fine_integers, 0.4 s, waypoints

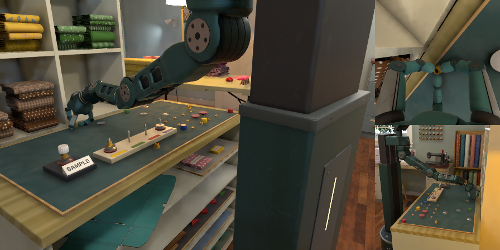R 817 54 794, 48 15 -87, -82 -27 -50, 16, tips 0 -16 136, 14 8 137, -15 9 137. Base. Camera -282 418 1145, 69 -65 -32, -68 -73 -1
81652,5437,79426,-21755,15778,-4237,1610,0,-1597,13635,1383,798,13707,-1482,856,13676,0,0,0

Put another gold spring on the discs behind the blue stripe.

79368,5240,79436,-21773,15802,-4212,1240,0,-1553,13568,1140,674,13474,-1261,744,13535,0,0,0
